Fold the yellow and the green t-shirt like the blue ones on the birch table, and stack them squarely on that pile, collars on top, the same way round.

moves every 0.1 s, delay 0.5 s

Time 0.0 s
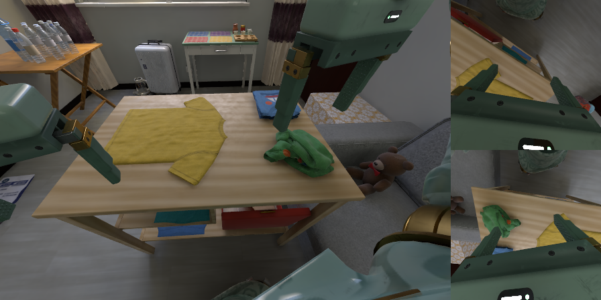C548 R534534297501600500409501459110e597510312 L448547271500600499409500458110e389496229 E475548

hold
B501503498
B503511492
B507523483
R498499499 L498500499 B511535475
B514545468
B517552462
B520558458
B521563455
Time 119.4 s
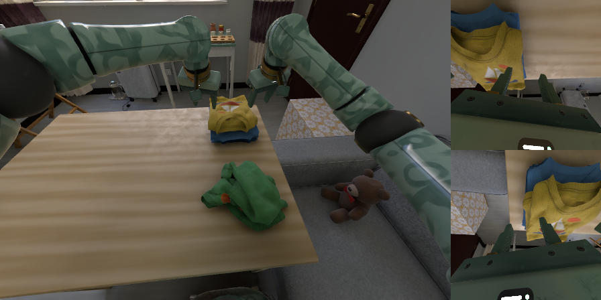C548 R531574370492594532408505462055e581550305 L483574365501594533402495518056e434519294 E494549

R496504499498507503500 L505504499499494497500
R496502499498505502500 L504502500499495497500
hold
R499500499500501500500 L501500499500499500500
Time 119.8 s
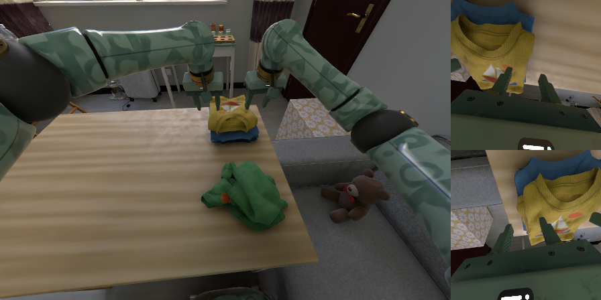C548 R528577370491596528402497478055e579550305 L486577365503596529400503501056e438521294 E494549

hold
hold
R500502500 L501502500
R500506499 L501506500
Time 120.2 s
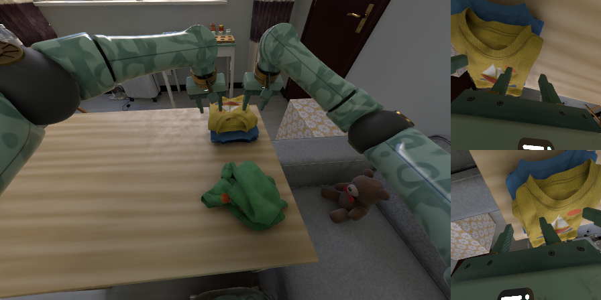C548 R526579370490596525401492489055e577551306 L488579366505596527401508490056e440522295 E494549

R500511499 L502511500
R500513499 L503513500
R500514500 L503515499e503505501
R500514499 L503514499
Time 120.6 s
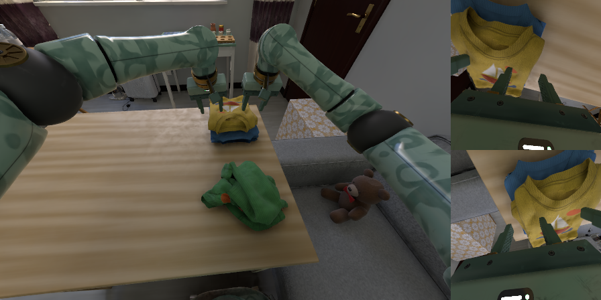C548 R526580370490596526401492490055e577551306 L488580365505596527401508490056e440522295 E494549

R499512499 L502512500
R500509499 L501509500
R500505500
hold
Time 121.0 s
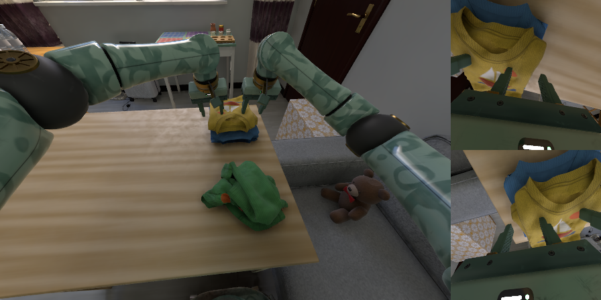C548 R526584370490596526401492489055e578553305 L489584366505596527401508490056e441525295 E494549

hold
hold
hold
hold
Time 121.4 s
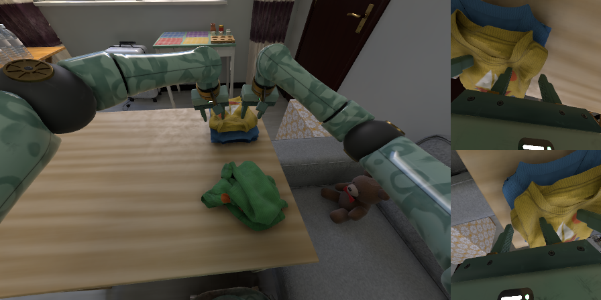C548 R526589369490596526401492489055e578556304 L490589366505596527401508490056e442527295 E494549

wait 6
R500502499 L501502500
R500503499 L502504500
R500504500 L502504499
R500504500 L502504499
R500504500 L502504500
hold
hold
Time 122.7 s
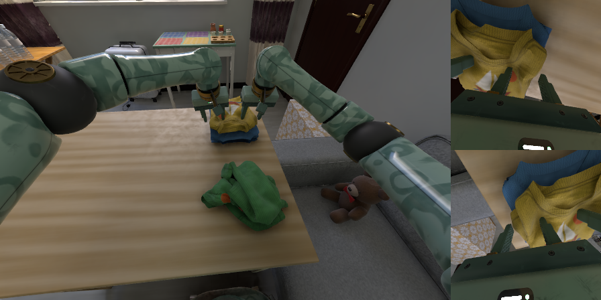C548 R526589370490596526401492489055e578557304 L490589366505596527401508490055e442527296 E494549

hold
R499501500500500500497 L502502500500500500497
R499500500 L502500500
R499499500500500499497 L502499500
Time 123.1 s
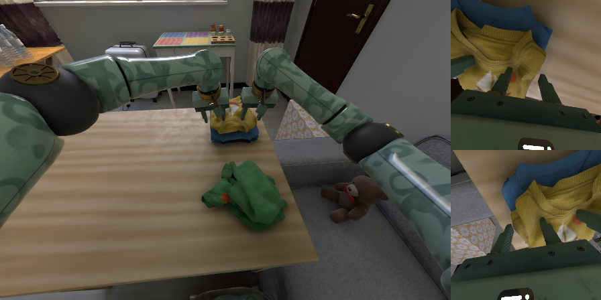C548 R526590370490596526401492489055e578557304 L491590366505596528401508490055e443528296 E494549

L502500500500500501497
R499500500500500499497 L502500499
R499500500500500500500 L502500499500500501497
R498500499500500500497 L502500500
L503500500500500500497
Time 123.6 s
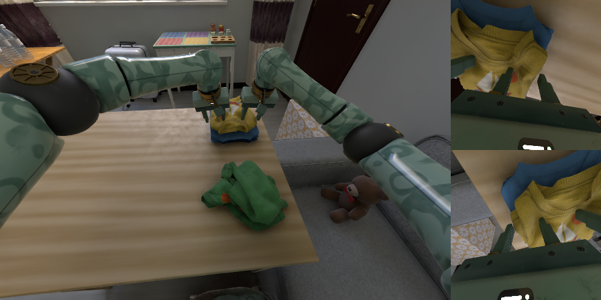C548 R526590370489596526401492489052e578557304 L491590366505596528401509489052e442527296 E494549

R498500500500500500497
R498500500 L502500500500500500497
R498500499500500500497 L502501500
R498500499 L503501500500500500497
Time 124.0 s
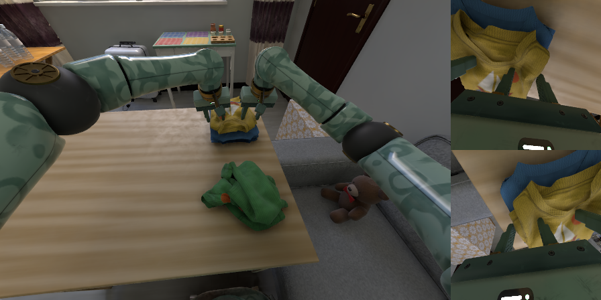C548 R525590370489596526401492489043e577557304 L492590366505596528401508489046e444527296 E494549

R498500500500500499497 L503500500
R498500500 L503500500500500500497
R499500500500500500497
L501501499500500500497
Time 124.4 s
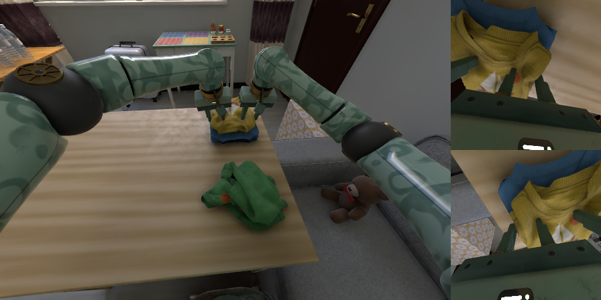C548 R525590369489596526401492489041e577557305 L492589366505596528401508489040e444527296 E494549

R500501500500500500497
L500500500500500500497
R500500499500500500497
L500501500500500500497
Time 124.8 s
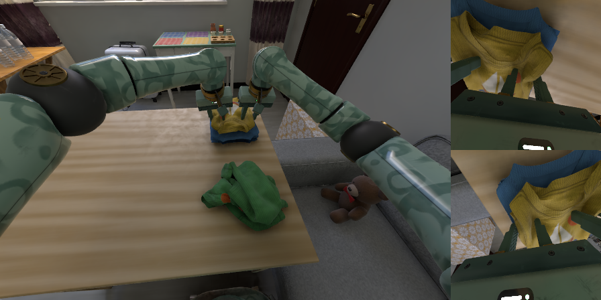C548 R524590369490596526401492489035e576557305 L493589366505596528401508489033e445528296 E494549

R501500500500500500497
L500501499500500501497
R501501500500500499497
L500500500500500500497
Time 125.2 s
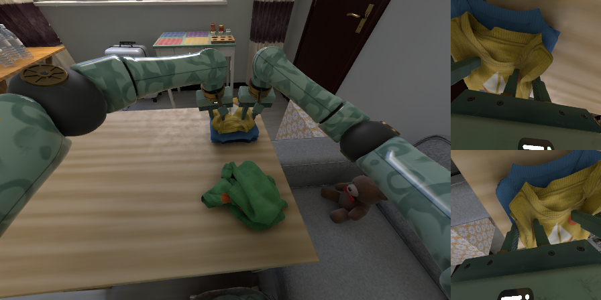C548 R523590369489596526401492489027e576557305 L494589366505596528401508489028e445528296 E494549

R500500500500500500497
L499501500500500500497
R501501500500500500497
L500501500500500501497
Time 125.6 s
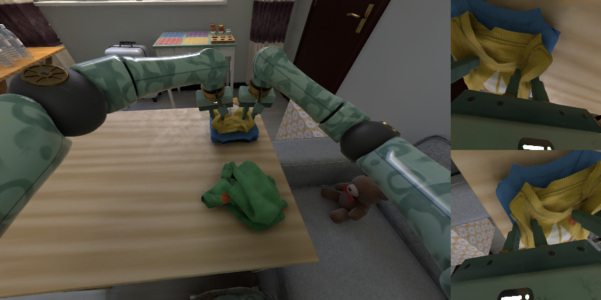C548 R524589369489596525401492489025e576557305 L494589366505596528401508489024e445528296 E494549

R501501500500500499497
L500501500500500500497
R501500500500501500497 L499501500
L499501500500500500497
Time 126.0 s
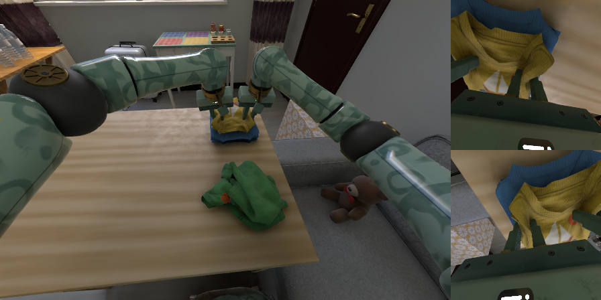C548 R523589369489596525401492489021e576557305 L494589366505596528401508489020e445528296 E494549

R501501500500500499497
L499501500500500501497
R501501500500500499497
L499501500500500500497
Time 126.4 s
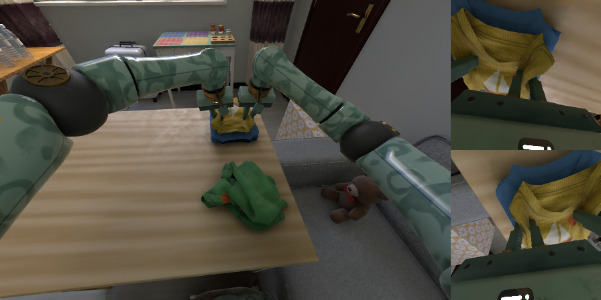C548 R523590369489596525401492489016e576557305 L494589366505596528401508489017e445528296 E494549

R501501500500500500497
L499502500500500500497
R502501500500500499497
L499501500500500501497
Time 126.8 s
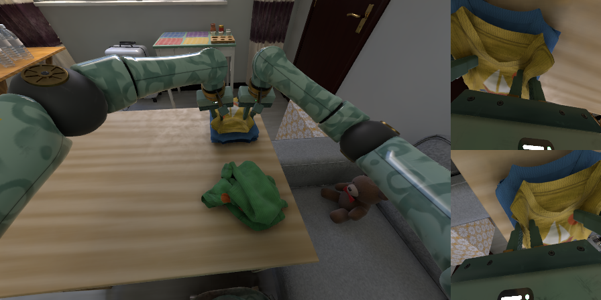C548 R523589369489596525401492489014e576557305 L494589366505596528401508489014e446528296 E494549

R501501501500500499497
hold
hold
hold
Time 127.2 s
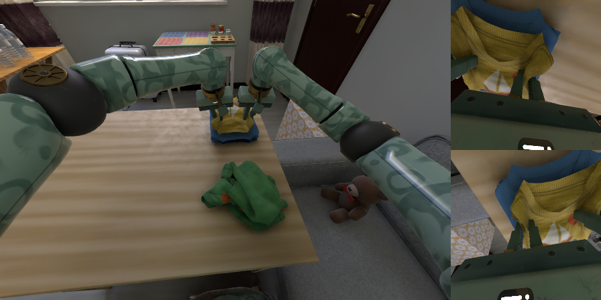C548 R523589369489596525401491489013e576557305 L494589366505596528401509490012e445528296 E494549

R502498500 L499499500
R502496499 L499497499
R502493498501500500497 L499494498500500500497
R501491497 L498492497
R501492496 L498492496
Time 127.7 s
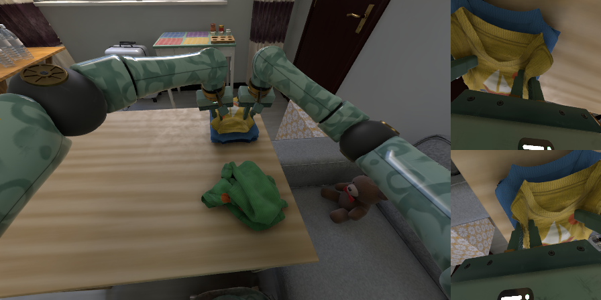C548 R523589369489596525401492489013e576557305 L494589366505596528401508490011e445528296 E494549

R501495494 L499494494
R502497491500501499497e504503498 L500497491
R503498488 L500498489
R502499489 L499499489
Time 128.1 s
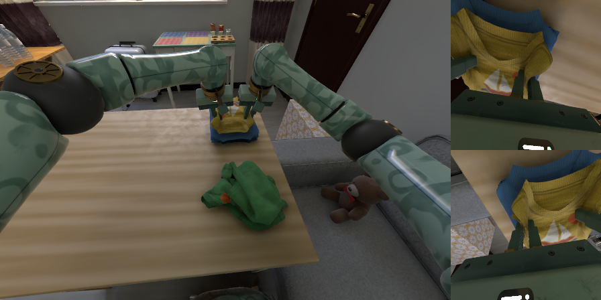C548 R524588369489596526401492489011e577556305 L494588365505596528401508490009e445527295 E494549

R502501491 L499501491
R501504494 L499504494
R501506496 L499506496
R501506497 L499507497
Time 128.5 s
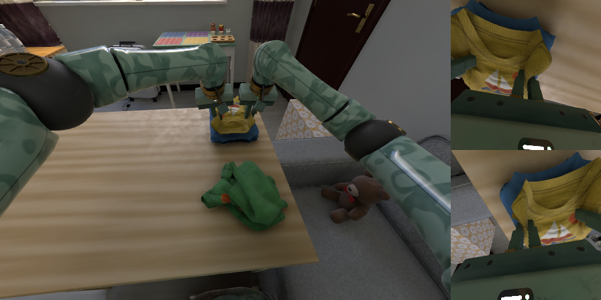C548 R524586366489596526401492490011e578556304 L494586363505596528401508490009e442525295 E494549

R501505498 L498506498
R501503499
L499502499
hold
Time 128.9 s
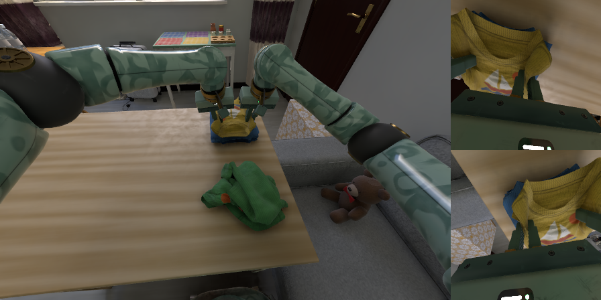C548 R524587363490596526401492490011e580557304 L494587360506596528401509490009e440523295 E494549

hold
hold
R505499500500500500534 L495499499499500501536
R509498501 L491498499e495495499
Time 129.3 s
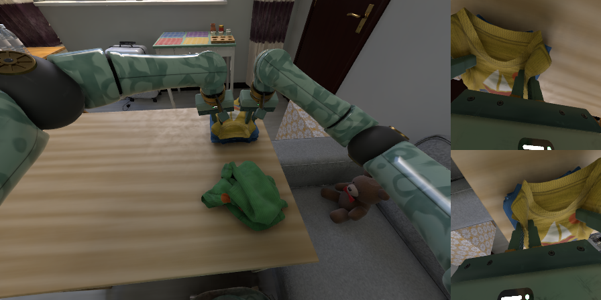C548 R524589362489596526401492490011e581559303 L494589359505596528401509490009e439524295 E494549

R511497501 L489498499
R509496500 L490497498
R510497500 L489497498
R512498501 L488498498
R513499501 L488500499
R513499501 L487500499
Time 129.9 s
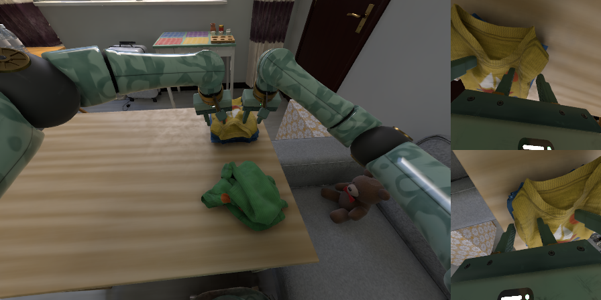C548 R526589363489596526401492490045e582558303 L492588359505596527401508490045e438523295 E494549

R514500501 L487500498
R513500501 L486499498
R512500501 L487500498
R510499500 L488499498
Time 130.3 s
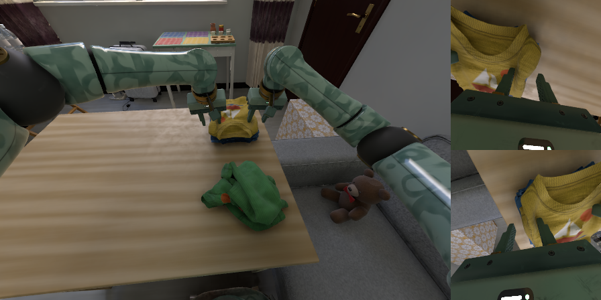C548 R531588363489596526401492490045e585558302 L487588358505596527401508490045e434522294 E494549

R508495498 L490495496
R507489496 L491488495
R506481494 L492481492
R506476492 L493476490
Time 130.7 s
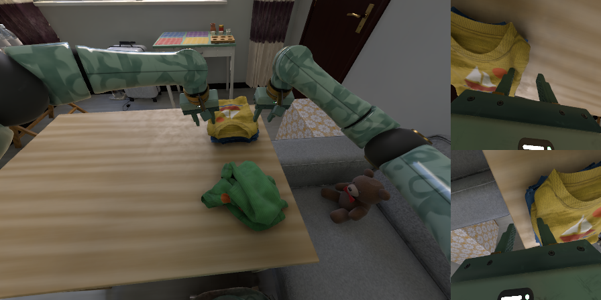C548 R536588364489596526401492490045e589558301 L482588358505596527401508490045e429521293 E494549

R505472490 L494473488
R504471488 L494471487
R503473487 L495473486e492480491
R503476486 L495476486
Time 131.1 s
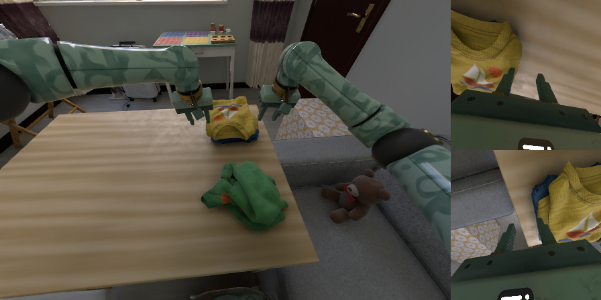C548 R540584362489596526401492490045e592556300 L477584356505596527401508490045e423518292 E494549

R502478485 L495477484
R502478483e507486498 L495478482
R501477480e508486497 L496478480
R502478479 L497478479
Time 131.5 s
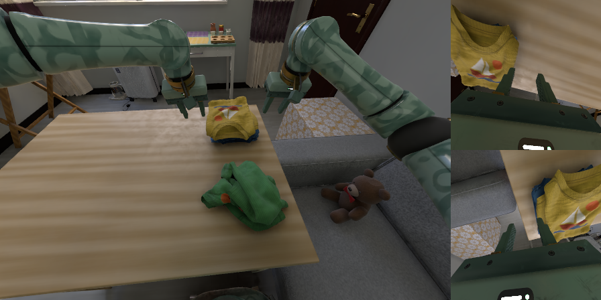C548 R542572358490596526401492490045e596549300 L475572351505596527401508490045e419511288 E494549

R503479478 L498478477500500500500
R503479476500499499500 L498479476
R503479475 L498480474
R503481476 L498482476
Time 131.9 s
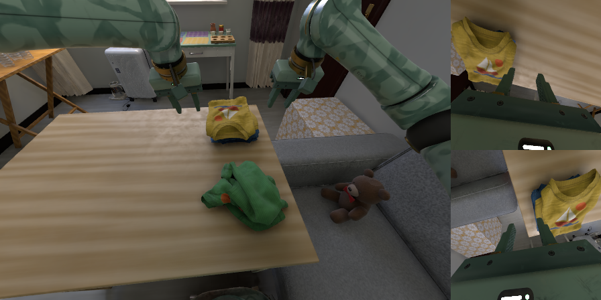C548 R543563351489596526401492490045e600543298 L473563344505596527401508490045e415504284 E494549

R501488484 L499488484
R500495494
hold
hold
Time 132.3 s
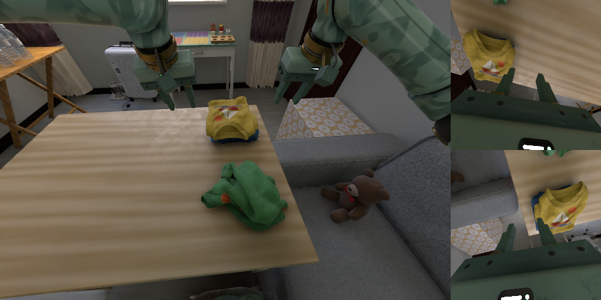C548 R544556343490596526401493489045e603537297 L472556336505596528401508490045e411499279 E494549

R500500495499498500506 L501501498500501500505
R500501490499496499500 L502502496499503501500
R499502487499494498500 L502504495498505501500
R498502484499493497500 L502505494498506501500
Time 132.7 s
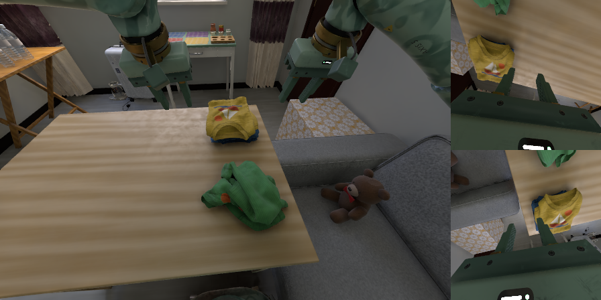C548 R544552338490596526401493489045e606532294 L472552330505596527401508490045e409495275 E494549

R498503481498492496500e501500499 L502506493498507501500
R497504479498490496500 L503507492498508502500
R496505476498489496500 L504508492498509502500
R496505474498488495500 L505509491497510502500
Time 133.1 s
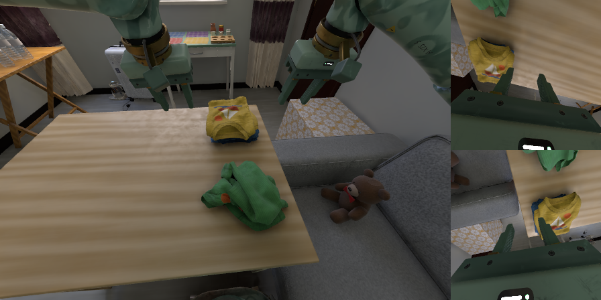C548 R544552336490596525401493485051e607532294 L472553330505596526401507492050e409496276 E494549

R494505472497487495500e502491498 L504509490497511502500
R493507471497486495500e500490499 L504510489497511502500
R492508470497485495500e497493501 L505510489497512502500
R491508469497485495500 L505510489496512502500
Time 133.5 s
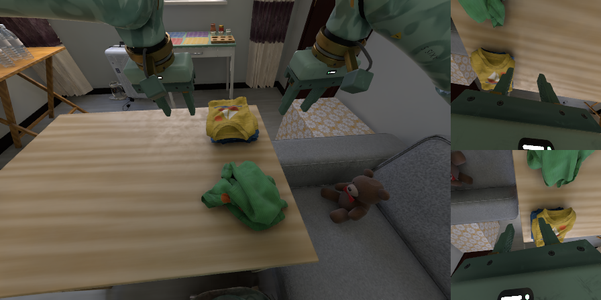C548 R543554327492598521404499471051e608532293 L474556327505597522400505505050e409498277 E494549

R490508469497485495500e494492503 L505511488496512503500
R489509469496485496500e492493504 L505511488497512503500
R488510469496485497500e491498506 L505511489497513502500
R487510469496485498500 L505511489497513502500
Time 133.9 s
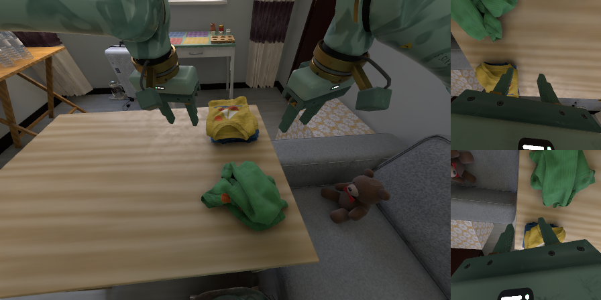C548 R540557316495598517411503455051e608528293 L475559323506598518402503518050e409500278 E494549

R486511471496485499500 L505511489496512503500
R485510472496486499500 L505510489496511503500
R485510473497487499500 L505509490497511502500
R485510475497488499500 L503509490497510502500
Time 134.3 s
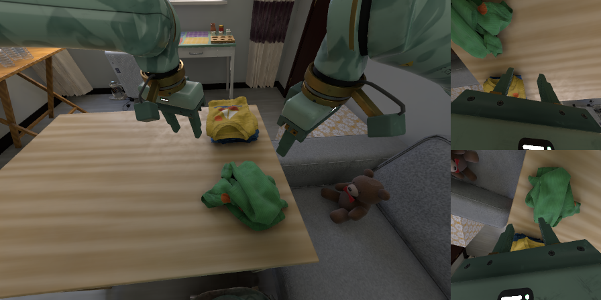C548 R535561302499599511425506434051e605526295 L478565318505599511408500538050e410504281 E494549

R485510478497489499500 L503508491498509502500
R487509480497490499500 L504507492498509502500
R488508482497491500500 L504506493498508501500
R489507484498492500500e483509508 L503506493498506501500
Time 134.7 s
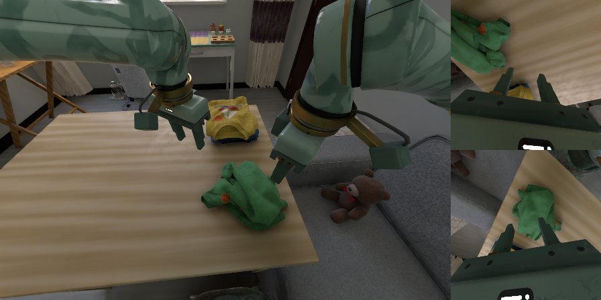C548 R530565291499600506438504421051e600527298 L479569314503600506414500551050e411506283 E494549

R491506487499493500500 L502505495498505501500
R493505490499495500500 L501503496499504501500
R496502494 L501501498
L501500498500501500500
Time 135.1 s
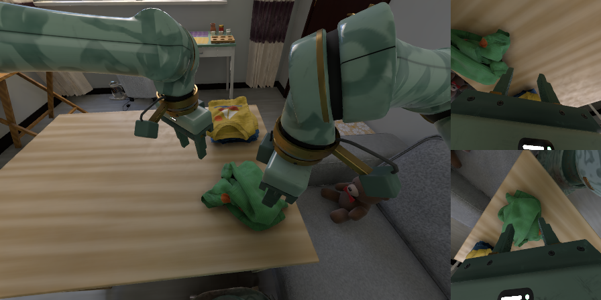C548 R523570282500600502453502412051e590529303 L481573310501600502423500564050e413508285 E494549

R500499500500500500500
R500500500
hold
hold
